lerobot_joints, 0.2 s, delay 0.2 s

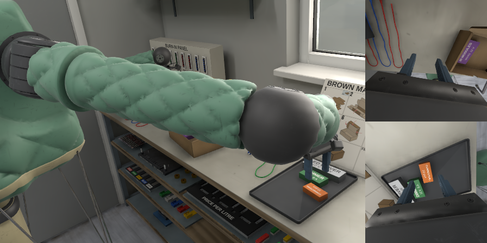R joints 69 74 -90 99 -100 71 -50, 686 -572 94, -1 0 -100, -98 22 0, 59. L joints 46 45 -51 106 62 -101 35, 740 261 152, 0 0 -100, -22 -98 0, 50. Torso joints 778. Base. Camera -112 -1029 699, 53 75 -41, 77 -62 -13
{"right_j1.pos": 68.9, "right_j2.pos": 73.8, "right_j3.pos": -90.4, "right_j4.pos": 99.3, "right_j5.pos": -99.8, "right_j6.pos": 70.6, "right_j7.pos": -50.0, "right_grip.pos": 54, "left_j1.pos": 46.0, "left_j2.pos": 45.2, "left_j3.pos": -51.4, "left_j4.pos": 106.2, "left_j5.pos": 62.0, "left_j6.pos": -101.1, "left_j7.pos": 35.2, "left_grip.pos": 46, "t1.pos": 778.0, "forward.pos": 0.0, "left.pos": 0.0, "turn_left.pos": 0.0}

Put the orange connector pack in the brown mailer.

{"right_j1.pos": 64.6, "right_j2.pos": 71.2, "right_j3.pos": -91.4, "right_j4.pos": 96.2, "right_j5.pos": -102.1, "right_j6.pos": 65.3, "right_j7.pos": -49.5, "right_grip.pos": 54, "left_j1.pos": 46.0, "left_j2.pos": 45.1, "left_j3.pos": -51.4, "left_j4.pos": 106.2, "left_j5.pos": 62.0, "left_j6.pos": -101.1, "left_j7.pos": 35.2, "left_grip.pos": 46, "t1.pos": 778.1, "forward.pos": 0.0, "left.pos": 0.0, "turn_left.pos": 0.0}
